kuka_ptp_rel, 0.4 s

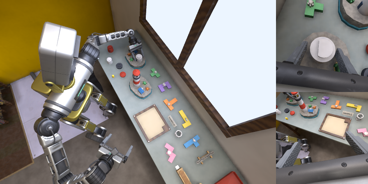R joints 43 46 -11 117 -78 97 -27, 392 -167 360, 10 73 -67, 99 -14 0, 110. L joints -39 40 49 83 -83 80 -87, 239 535 62, 53 -44 -73, -64 -77 0, 69. Torso joints 439. Base. Camera 495 -199 1175, -13 36 -92, 94 34 0

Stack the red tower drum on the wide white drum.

L: PTP_REL {A1 -6.66, A2 -0.75, A3 9.94, A4 5.03, A5 2.63, A6 3.30, A7 4.77}
